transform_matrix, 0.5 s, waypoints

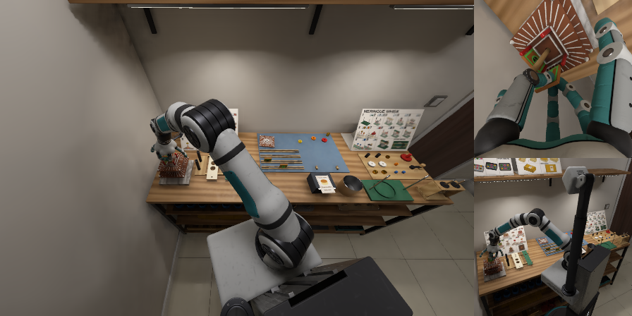R 661 330 1072, 16 20 -97, -92 38 -7, 3, tips 0 -10 146, 89 -29 145, 6 7 147, -6 8 146, -89 -29 145. Base. Camera 14 163 1761, 58 -22 -78, -35 -94 0
matrix: -0.349 -0.924 0.156 0.661 -0.905 0.375 0.199 0.330 -0.243 -0.071 -0.968 1.072; gripper: 0.003; thumb: 0.000 -0.010 0.146; index: 0.089 -0.029 0.145; middle: 0.006 0.007 0.147; ring: -0.006 0.008 0.146; little: -0.089 -0.029 0.145
base: 0.000 0.000 0.000

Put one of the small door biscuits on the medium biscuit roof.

matrix: -0.349 -0.924 0.157 0.660 -0.905 0.375 0.200 0.329 -0.243 -0.072 -0.967 1.068; gripper: 0.000; thumb: 0.000 0.009 0.134; middle: -0.003 -0.008 0.136; ring: 0.004 -0.006 0.136
